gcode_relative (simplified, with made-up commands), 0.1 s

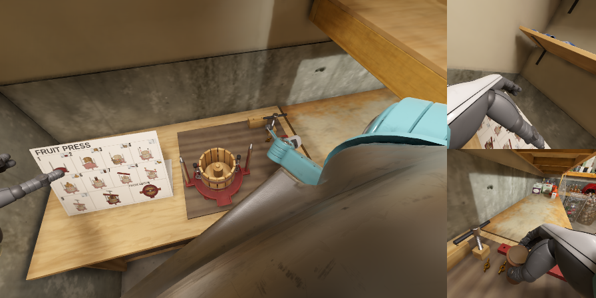R 295 -555 139, 52 -24 -82, -41 -91 0, 43, tips 15 16 125, 22 74 126, 4 75 125. L 433 120 490, 55 -77 -32, -81 -59 1, 96, tips 15 12 123, 21 -106 124, 4 -106 125. Base. Head -39 55. Camera 71 -46 801, 44 -36 -82, -63 -77 0

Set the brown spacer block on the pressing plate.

T1 G91 G1 X12.2 Y12.4 Z15.0 A0.2 B-0.1 C1.1 S28.6
